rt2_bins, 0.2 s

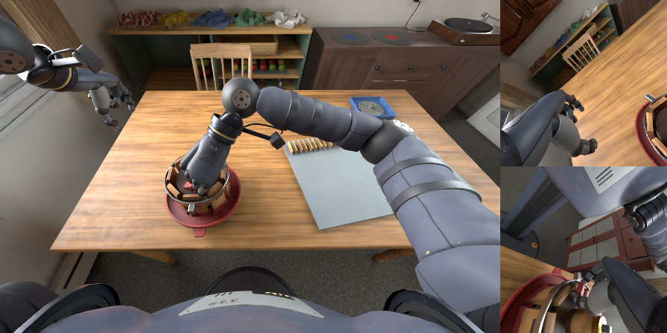R 345 116 191, 11 35 -93, -93 36 3, 10, tips 15 29 125, 15 63 126, 7 45 63, -10 41 57, -22 42 51. L 488 321 283, 0 0 -100, -100 3 0, 39, tips 15 -10 124, 15 -84 125, 7 -44 74, -9 -40 66, -21 -39 60. Base. Camera 124 1 568, 60 1 -80, 2 -100 0

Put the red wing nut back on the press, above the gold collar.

0 125 126 142 128 128 128 255 129 131 127 129 126 127 128 128 128 128 129 127 128 128 128 128 128 128 128 128 128 150 128 128 128 128 128 128 128 128 128 128 128 128 128 128 128 128 128 128
